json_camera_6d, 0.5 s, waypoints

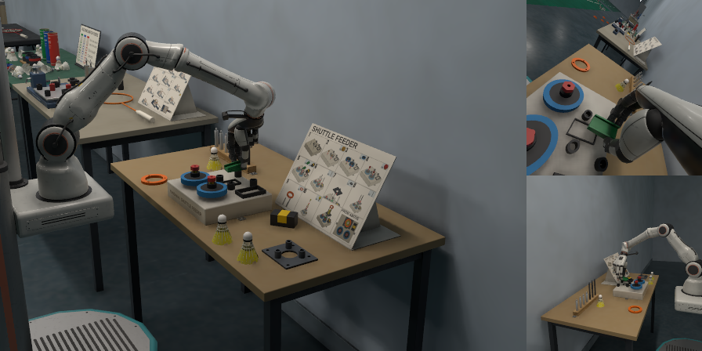R -78 -47 2279, 2 94 35, -39 -31 87, 31, tips 21 40 176, 34 92 178, 9 93 178, -14 60 80, -31 59 72. Base. Camera 875, 0 -94 -35
{"arm": {"position": [-0.078, -0.047, 2.279], "rotation": [-0.922, 0.150, -0.358, -0.388, -0.312, 0.867], "gripper": 0.031, "thumb": [0.021, 0.040, 0.176], "index": [0.034, 0.092, 0.178], "middle": [0.009, 0.093, 0.178], "ring": [-0.014, 0.060, 0.080], "little": [-0.031, 0.059, 0.072]}, "base": [0.000, 0.000, 0.000]}

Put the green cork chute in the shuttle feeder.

{"arm": {"position": [-0.102, -0.013, 2.273], "rotation": [-0.856, 0.172, -0.488, -0.518, -0.295, 0.803], "gripper": 0.016, "thumb": [0.022, 0.053, 0.173], "index": [0.033, 0.086, 0.176], "middle": [0.008, 0.087, 0.176], "ring": [-0.015, 0.061, 0.079], "little": [-0.030, 0.059, 0.073]}, "base": [0.000, 0.000, 0.000]}
